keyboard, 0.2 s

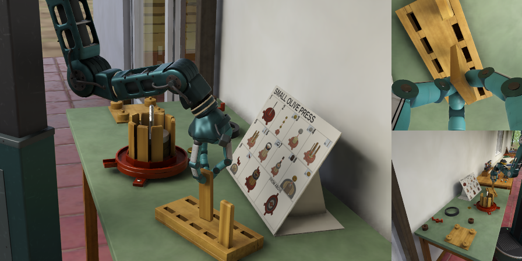R 43 552 1191, 0 100 -1, -98 0 21, 5, tips 0 -6 148, 16 10 152, -6 3 149. Base. Camera 723, 1 35 94, 100 -3 0

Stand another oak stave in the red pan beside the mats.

> a16 r15 w36 i1 q8 z24
